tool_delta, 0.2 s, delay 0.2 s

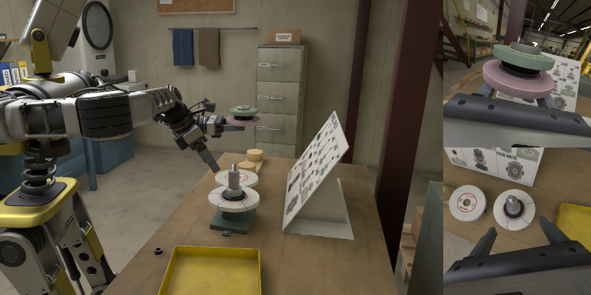R -34 348 902, 51 86 8, 29 -8 -95, 90. L 72 328 1225, 99 -3 -12, -12 0 -99, 69. Base. Camera 544, 0 32 95, 100 1 0

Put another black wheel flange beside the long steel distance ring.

R514490556499498521500 L504436501508502500490 B500500500
